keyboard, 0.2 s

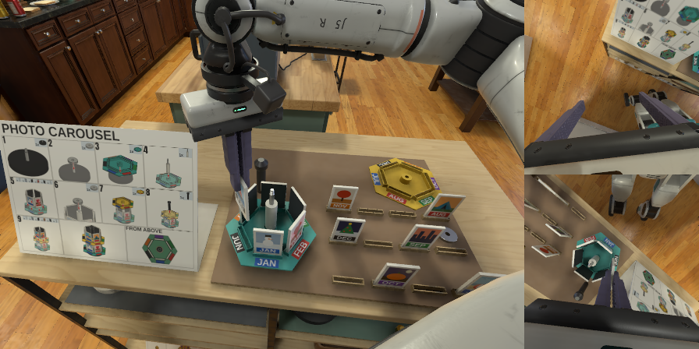R -38 320 316, 0 100 0, -91 0 -42, 5. L -472 174 58, 0 100 0, 90 0 44, 128. Base. Head -26 44. Camera 1349, 0 69 72, 100 0 0

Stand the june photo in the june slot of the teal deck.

R> a1 f41 e1 x5
